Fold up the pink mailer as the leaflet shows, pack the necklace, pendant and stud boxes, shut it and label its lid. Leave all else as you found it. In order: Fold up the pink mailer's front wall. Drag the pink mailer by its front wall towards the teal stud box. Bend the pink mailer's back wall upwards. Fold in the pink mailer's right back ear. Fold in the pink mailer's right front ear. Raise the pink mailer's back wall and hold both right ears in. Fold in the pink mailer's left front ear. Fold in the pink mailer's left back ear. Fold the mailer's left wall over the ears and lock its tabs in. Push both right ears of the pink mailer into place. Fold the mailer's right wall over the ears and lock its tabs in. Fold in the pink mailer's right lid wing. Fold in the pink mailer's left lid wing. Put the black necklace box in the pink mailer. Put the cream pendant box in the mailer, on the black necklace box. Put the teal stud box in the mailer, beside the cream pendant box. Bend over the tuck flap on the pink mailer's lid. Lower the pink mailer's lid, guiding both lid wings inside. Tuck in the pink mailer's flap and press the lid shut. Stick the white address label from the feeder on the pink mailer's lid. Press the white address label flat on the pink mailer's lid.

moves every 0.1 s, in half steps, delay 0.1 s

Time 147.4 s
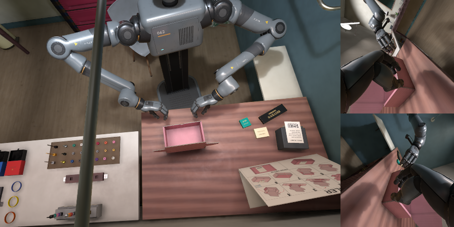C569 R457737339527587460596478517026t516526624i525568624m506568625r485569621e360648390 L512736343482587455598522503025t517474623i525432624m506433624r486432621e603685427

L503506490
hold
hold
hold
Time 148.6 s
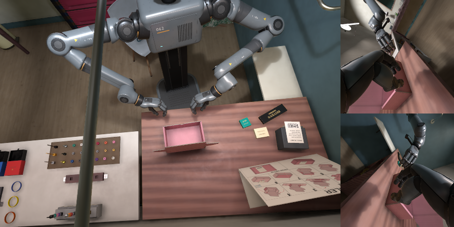C569 R457737339527588461596477516026t516526624i525568624m506568625r485569621e361647389 L511737343482588456598522503025t517474623i525432624m506433624r486432621e602686428

R489500477509502495500 L490498481508492501500
R489498477507500493500 L490498483506494501500
R487496477507500493500 L492498483506494501500
R487496475507500493500e508498485 L490498481508492501500
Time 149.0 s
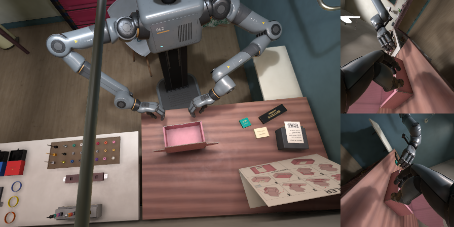C569 R455736333532588465595471514026t516526624i525568624m506568625r485569621e362646387 L509737339483590460597522510025t517474623i525432624m506433624r486432621e600689424

R478496456515502488500e511500476 L484496466514486502500
R467492430522504481500 L473496447521480505500
R459490414525502477500 L468496434525476505500
R459490410527502476500 L467496432527474503500
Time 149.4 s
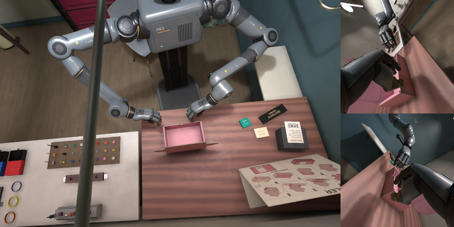C569 R449734321542588477591458508026t516526624i525568624m506568625r485569621e365648379 L505736330485595471594523526025t517474623i525432624m506433624r486432621e593695412

R463490412525504477500 L468498434525474503500
R467490411523504477500 L468502437523476505500
R474494406518502480500 L474532451519482504500
R484498403512502480500 L479568464512488502500
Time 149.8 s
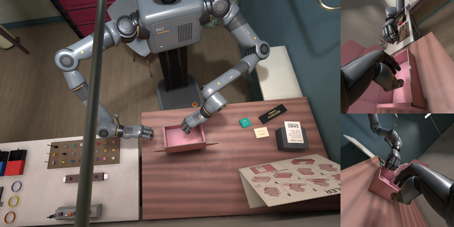C569 R442732302558581492581442497026t516526624i525568624m506568625r485569621e373656367 L498737316486598487587519546025t517474623i525432624m506433624r486432621e582698399

R494502400506502481500e565562436 L485582480506492501500
R504504401500502484500e577566438 L493576495
R533502429499502488500 L498562500
R564502466499502492500 L500546502
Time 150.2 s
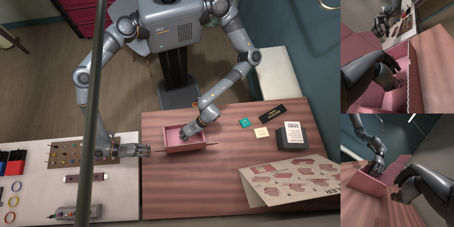C569 R441732283568573495573432494026t516526624i525568624m506568625r485569621e384667357 L495752312486599492584517551025t517474623i525432624m506433624r486432621e577702398

R551500488 L500524502
R520500498 L500514504
R502502498498500500500 L500514502t501502501
hold
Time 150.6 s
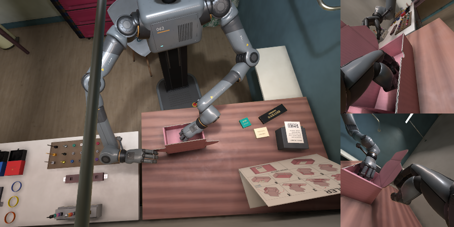C569 R451732279571571495570429494026t516526624i525567624m506568625r485569621e391671353 L495757312486599491584517551024t516473622i525432624m506433624r486432621e575704398

Ri500501501
Lt501503501
Lt501504502
R498502498
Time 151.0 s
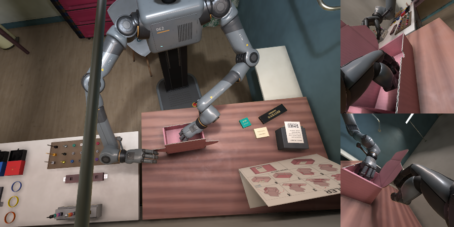C569 R451732279571570494570429494027t516526624i525569625m506568625r485569621e391671353 L495757312486599491584517551024t516472623i525432624m506433624r486432621e575704398

R498502496 Lt501505502
hold
Ri500500499 Lt502505501
R500502498 Lt502506501
hold
L502518504
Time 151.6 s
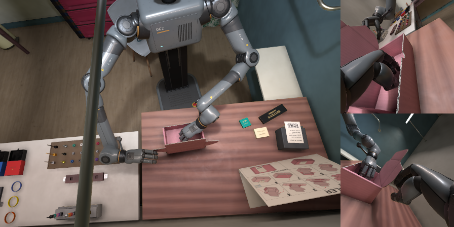C569 R450732279571571494570429494026t516526624i525568624m506568625r485569621e391671353 L495757312486599491584517551024t517473624i525432624m506433624r486432621e575704398

L502522504t501506501
L502526504
Ri500500501 L502528504t501507501
L502530504
hold
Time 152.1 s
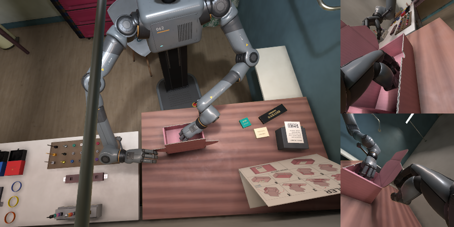C569 R450732279571570494570429494026t516526624i525568625m506568625r485569621e391672353 L495757312486599490584517551024t517473623i525432624m506433624r486432621e575704398

Ri500499500 L502532504
hold
Lt501508501
Lt500509502
Ri500500499 L501530506
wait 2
R503504522500502502500 L502532504t501509502
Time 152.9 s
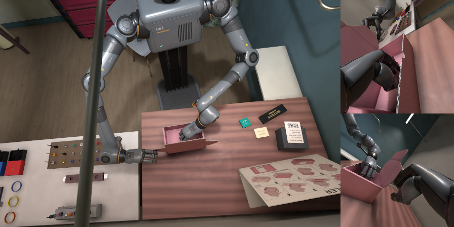C569 R450732279571571494570429494026t516526624i525567624m506568625r485569621e391672353 L495757312486599490584517551025t517474623i525432624m506433624r486432621e575704397

R506504546500506504500
R511500555501512510500
R519498552502518518500 Lt500509502
R528496545505522522500i500502501
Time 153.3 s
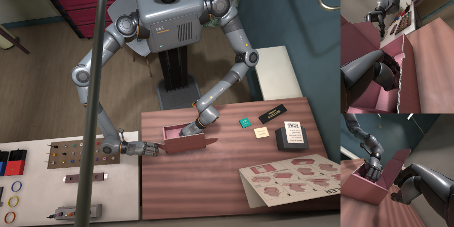C569 R451732288566575490574434489025t516526624i525566624m506568625r485569621e381665359 L494757312486599490584517551026t517474624i525432624m506433624r486432621e575704397

R535496536507522521500
R537496526507522521500i500503501
R538496517507524521500i500503501
R540496511506526519500i500503501
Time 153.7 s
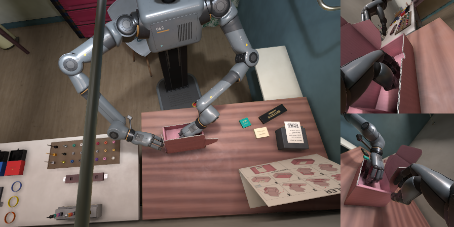C569 R457731296549585483581448472025t516526624i525567625m506568625r485569621e372656367 L494757312486599490584517551026t517474624i525432624m506433624r486432621e575704397

R541496505508526517500i500503501
R543498503510526517500 Lt500509501
R544498500510526517500i500500499m500501500 Lt501509501
R539498493510526517500i500499499
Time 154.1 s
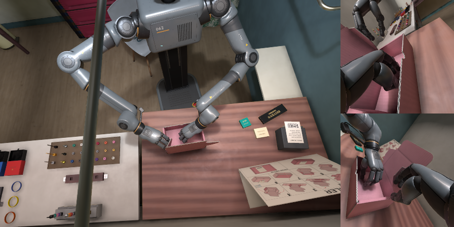C569 R466730298532593481579463451026t516526624i526569625m506567625r485569621e369662372 L494757312486599490584517551026t516475624i525432624m506433624r486432621e575704397

R531498492508524513500
R514502518503506506500i500499500m500502500
R498510551500484496500
R500510568500474496500 Lt501509501
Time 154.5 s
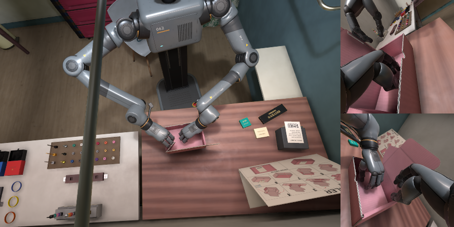C569 R469730302525595481577469445026t516526624i525568625m506568625r485569621e369668373 L495757312486599490584517551026t517474624i525432624m506433624r486432621e575704397

R508508567500476498500
R509506539500484500500
R505504509502494500500m500499500 L505532505
hold
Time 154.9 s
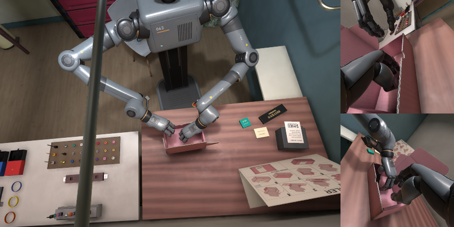C569 R470730314529594484584467457026t516526624i525568625m506569625r486568621e366663377 L495757312486599490584517551026t517474623i525432624m506433624r486432621e575704397

Lt501510502
hold
hold
R501504494
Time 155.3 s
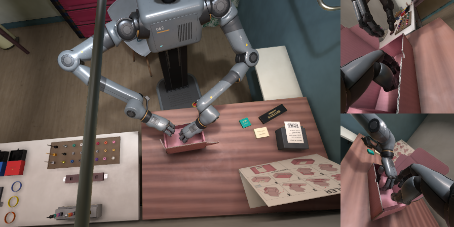C569 R470731314529594485584467456026t516526624i525568625m506568625r486568621e366662376 L495757312486599490584517551025t517474623i525432624m506433624r486432621e575704397

hold
R501504494
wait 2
L505500505
L507466505
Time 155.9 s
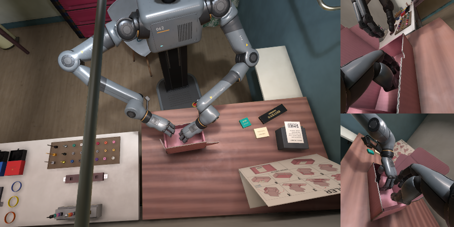C569 R470731314529595485584467456026t516526624i525568625m506568625r486568621e366662376 L495757312486599491584516551026t517474623i525432624m506433624r486432621e575704398

L512426500
L519402506t500495499
L534406512t499492499
R504502500500498502500 L550418510499502504500t499492499
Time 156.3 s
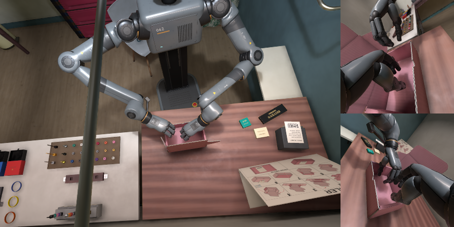C569 R470731313529595485584467456026t516526624i525568625m506568625r486568621e366662376 L498741313486599491584517551032t518481624i525432624m506433624r486432621e582698399

R525508493499494510500 L573452503496506515500
R549514488500490520500 L594488496491512525500
R561518484501488524500 L606504493488514532500
R557516485501488524500 L606504493488514532500
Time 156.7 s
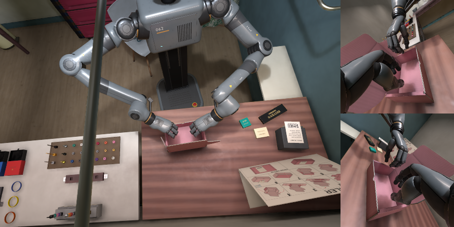C569 R475733312523596487588474460026t516526624i525568625m506568625r486568621e371662369 L512732314476596487584527546026t517475624i525432624m506433624r486432621e590694405

R533510494500492514500 L599502490488514532500
L595500484488512532500
L582502464488510530500
R498498500500500500500 L569506439487508528500
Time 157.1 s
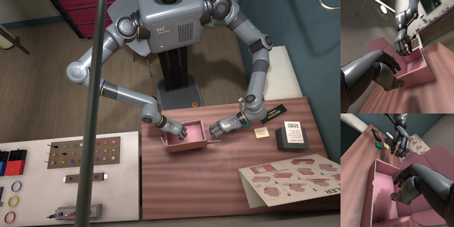C569 R483735310512598488593484466026t516526624i525568625m506568625r486568621e378663361 L537732310450584481577554533026t517475624i525432624m506433624r486432621e588699410

R500500498 L545508428491506521500
L527508424494502515500
L502506433495500511500
L460504451499500506500
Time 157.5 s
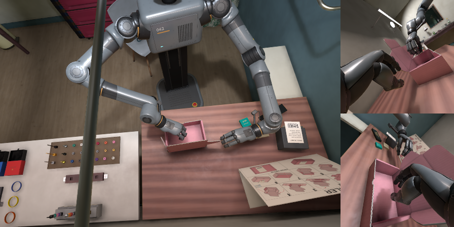C569 R483735310512599488593484465026t516526624i525568625m506568625r486568621e378662361 L545733294436573478569568526026t517475624i525432624m506433624r486432621e575695390

L443504467500498502500
L468504484
L494502497
hold
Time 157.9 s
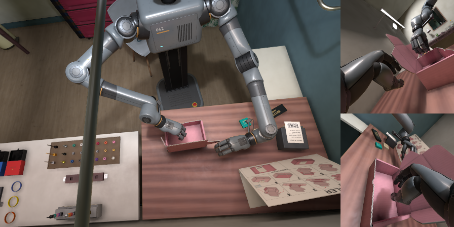C569 R482735310512599488592484465026t516526624i525568625m506568625r486568621e378662361 L536733288434572477567570526026t517475624i525432624m506433624r486432621e570694386

L502502502500500500500
hold
hold
hold
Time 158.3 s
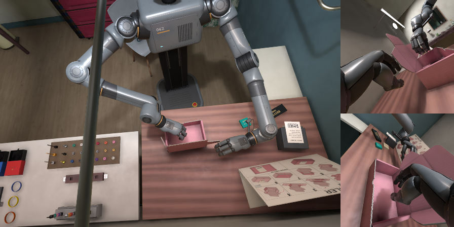C569 R483735310512599488593484466026t516526624i525568625m506568625r486568621e378662361 L537733288434572477567570526026t517475624i525432624m506433624r486432621e570695386

hold
R500498502
R500498504
hold
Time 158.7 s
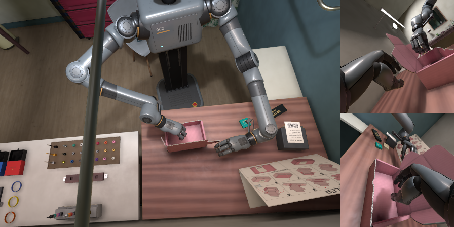C569 R483735310512599488593484465026t516526624i525568625m506568625r486568621e378662361 L537733288434572477567570526026t517475624i525432624m506433624r486432621e570695386

hold
hold
R507542505
R513584510
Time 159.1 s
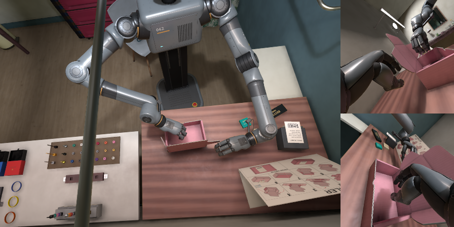C569 R483735310512598488593484466026t516526624i525568625m506568625r486568621e378662361 L537733288434572477567570526026t517475624i525432624m506433624r486432621e570695386

R511594511
R509578509
R507560507
R502542504
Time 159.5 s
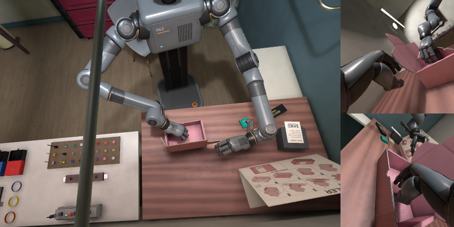C569 R485754313512599488592485465026t516526624i525568625m506568625r486568621e382676361 L537733288434572477567570526026t517475624i525432624m506433624r486432621e570695386

R500522500
Rt501499500
R498512500
Rt501497501
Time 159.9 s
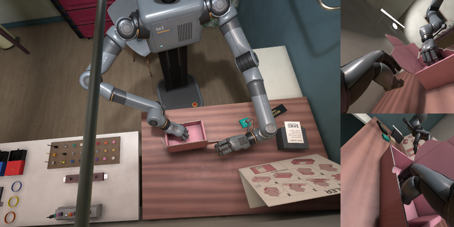C569 R486757313512598488592484465024t516528623i525568625m506568625r486568621e383680362 L537733289434572477567570526026t517475624i525432624m506433624r486432621e570694386

R498512500
R498518500t501496501
R498522500
R498526500t501496502
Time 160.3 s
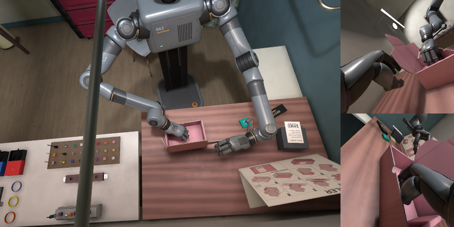C569 R486757313512598487593484465024t516527623i525568625m506568625r486568621e383680362 L537733289434572477567570526026t517475624i525432624m506433624r486432621e570694386

R498528500t502495502
hold
R498530500
Rt502494502
hold
Rt503493502
hold
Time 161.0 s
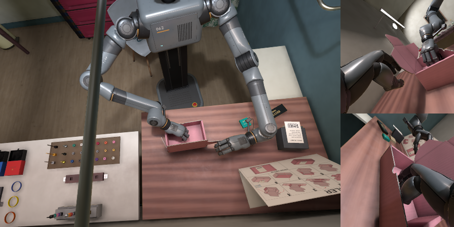C569 R486757313512599487593485466024t516527624i525568625m506568625r486568621e383680361 L537733289434572477567570526026t517475624i525432624m506433624r486432621e570695386

L502504498
Rt503493501 L501504522498496502500
L500504546498492500500
Rt503492501 L491502560501488494500
L479498557504484487500e545538599
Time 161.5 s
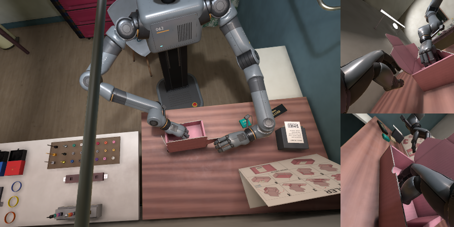C569 R486757312511599487593485466025t517526623i525568625m506568625r486568621e383680361 L536733296436572473566569528026t517475624i525432624m506433624r486432621e579703401

Rt503493502 L467496544508480483500e541516584
L458496532512476480500i500498501
L452496520514476480500
L451496510514476480500i500496501
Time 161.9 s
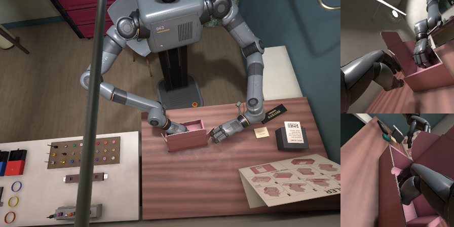C569 R486757313511599487593485466027t517525623i525568625m506568625r486568621e384680361 L532732305449581469569559542024t517475624i525435624m506433624r486432621e586705414

R494532499 L454496500514474480500i500495501
L457496493514472482500
R496532500 L458494489514472484500m500499501
L458494485514472486500m500498501
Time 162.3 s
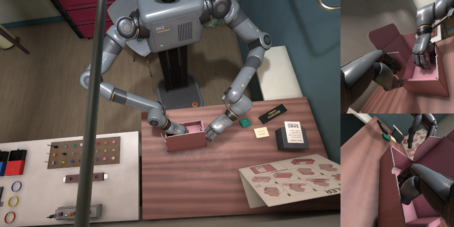C569 R486757312511599487593485466027t516525624i525568625m506568625r486568621e383680361 L523731307467590470566544561025t517474624i525432625m506434624r486432621e591699415

Rt504495501 L461496479514470486500i500501500
L471496479514472486500m500498500
Rt504495501 L506500503509482491500m500497500
L542504529503494494500
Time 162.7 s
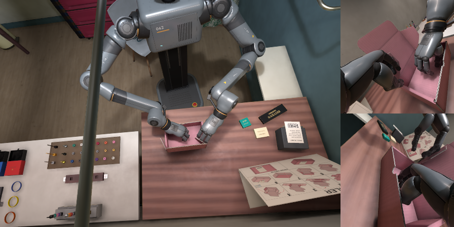C569 R486757312511599487593485466026t516525623i525568625m506568625r486568621e384680361 L515730305481595475554531578026t517474624i526431625m506433625r486432621e584705411

L558506545505502495500
R498528502t504494502 L557504551507506495500
R496514502 L553504552509506493500m500501500
R494498503 L548504546509506493500
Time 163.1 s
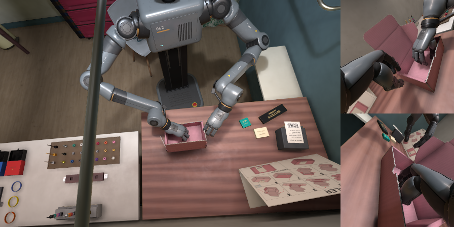C569 R486757312511599487593485466026t516525624i525568625m506568625r486568621e383680361 L527730317486597479555526579027t517474624i525431625m506430625r486432621e594699423

R494482503 L528502529508504497500
R494464503 L507500509504502500500m500501500
R492446501t498503499 L500500500
R490434499500500498500t497505499
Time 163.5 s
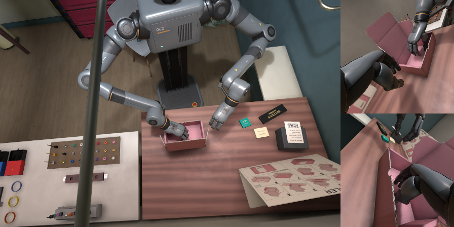C569 R485753313512599488593485465031t520520625i525568625m506568625r486568621e381677362 L532731322487598483558521579027t517474624i525431625m506431625r486432621e597696426

R486434500503494494500t497504499
R482440500505488489500
R482456498505486489500
R481472496505488491500e503432494 Le500500498
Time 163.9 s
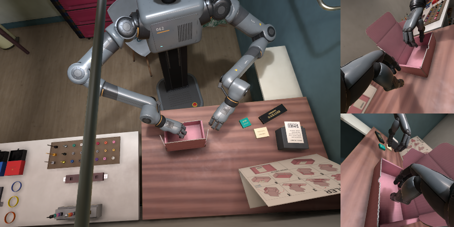C569 R482739313517598490593481469027t517525624i525568625m506568625r486568621e377663362 L532731322487598483558521579026t517474624i525431625m506432625r486432621e597696426

R483476496505488491500e504448498
R492484499503492494500e502472500
hold
R500502502502500500500
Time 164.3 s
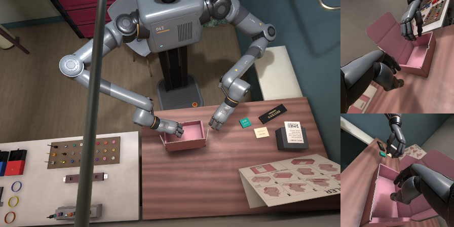C569 R480733313524597494594475477027t517525624i525568625m506568625r486568621e378652362 L532731322487598483558521579026t517474624i525431625m506432625r486432621e597696426

hold
hold
R495498523502506504500e486502514 L521504505502492500500t500502500i500499500m500498500r500498500
R492496545503510506500e469512530 L544510511504484500500t500507500i501493500m500493500r499493500
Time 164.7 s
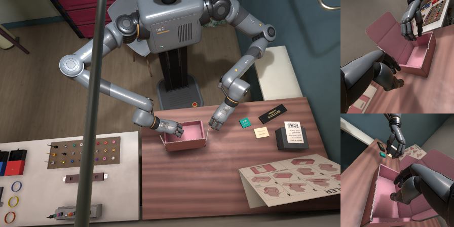C569 R480733313525597495594475477027t517525624i525568625m506568625r486568621e378652361 L532731322487598483558521579026t517474624i525431625m506432625r486432621e597696426

R491494558501512506500 L550510512504482500500t500513500i501488500m500488500r499487500
R485494556503514508500 L552510514504480500500t500516500i502484500m500485500r499485500
R460494551505516507500 L570514515504472500500t500518500i502483500m500484500r498483500
R433494547509518507500 L587518517506466499500t500514500i501487500m500486500r499487500
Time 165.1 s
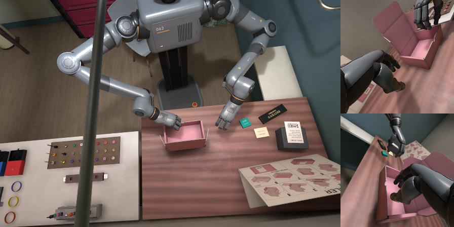C569 R477732324518598495593481467027t517525624i525568625m506568625r486568621e371656369 L543733325490598485547519587050t517486624i527420625m506420625r484420621e599694433

R413494531513518504500 L595520520508464499500
R404498510515516504500 L594518523508464497500
R408502487517514504500 L587518519506466497500
R414504472521514503500 L585520516506468499500
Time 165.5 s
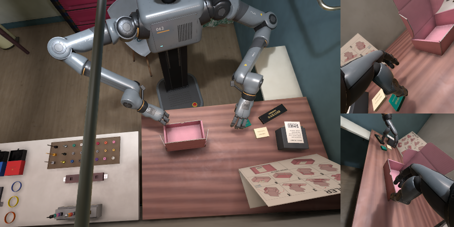C569 R459731331514599501588488454026t517525624i525568625m506568625r486568621e363646383 L563737329494599487522514597076t517500624i528407625m506407625r483407622e600692443

R418504458525516503500 L587520515508468499500
R421504445530516500500 L589518517508466499500
R446502456522510499500 L593520521508464497500
R480500482510504499500 L595520520508464497500
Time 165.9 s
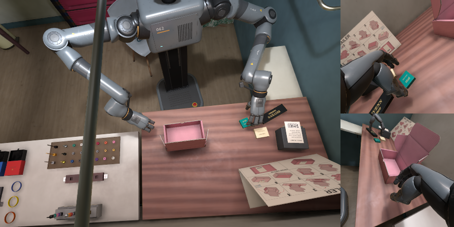C569 R439732322515597519582499442026t517525624i525568625m506568625r486568621e363641385 L585741334497600492494508599077t517500624i528407625m506406625r483407622e600691451

L595520520508464499500
L595520520508464499500
L595520520508464497500
L595518518508464497500
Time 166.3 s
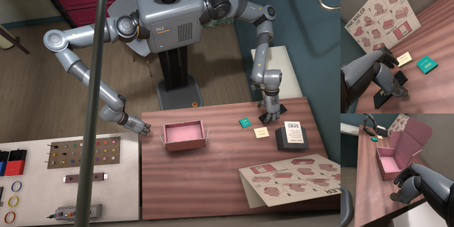C569 R438732321515597521581500442026t517525624i525568625m506568625r486568621e363641385 L606746338499600497467502594077t517500624i528407625m506406625r483407622e600692453

L564514514504476500500
L525506505502490500500
L504500501
L498498500500500498500
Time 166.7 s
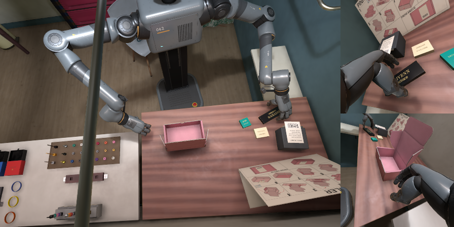C569 R438732321515597521581500442026t517525624i525568625m506568625r486568621e363641385 L618748341499600500453500588077t517500624i528407625m506406625r483407622e599692453

hold
hold
L502526500i500498500m500501500
L502550498t500496500i500502500m500505500r500504499
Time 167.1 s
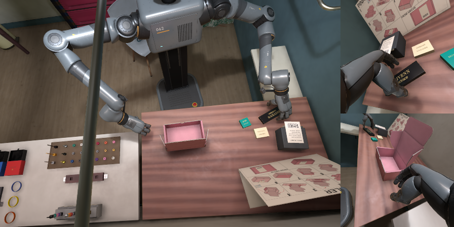C569 R438732321515597521581500442026t517525624i525568625m506568625r486568621e363641385 L617748341500600500453500588077t517500624i528407625m506406625r483407622e599693452

L502548498
L500534500t500496500m500505500r500504500
L498518500t500496500i500502500m500505500r501506500
Lt500496500m500505500
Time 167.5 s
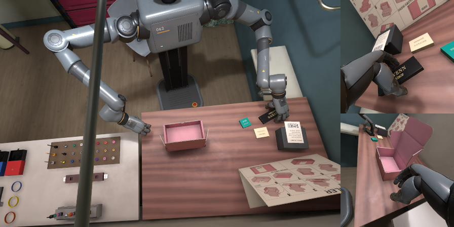C569 R438732321515597521581500442026t517525624i525568625m506568625r486568621e363641385 L618757341500600500453500588070t517497624i528409625m506411625r484411621e597697451

Lt500496500i500502500m500505500r500505500
Lt500497500m500505500r500505500
Lt500496500i500502500m500505500r500505500
Lm500505500r500505500
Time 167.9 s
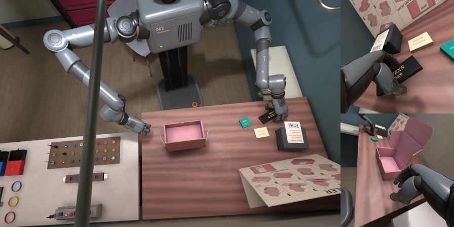C569 R438732321515597521581500442026t517525624i525568625m506568625r486568621e363641385 L618758340500600500453500588062t517492624i527411625m506416625r484417621e597697451

Lt500496500i500502500m500505500r500505500
Lt500496500m500505500r500505500
Lt500496500i500502500m500505500r500505500
Lt500496500i500502500m500505500r500505500
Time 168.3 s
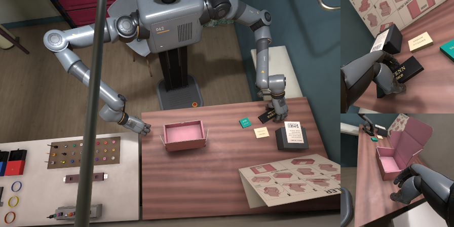C569 R438732321515597521581500442026t517525624i525568625m506568625r486568621e363642385 L618758341500600500453500588053t517487624i527412625m506423625r485424621e597697451

Lt500496500m500505500r500505500
L500502500t500501500i500503500m500501500r500499500
Lm500499500r500499500
Li500503500m500499500
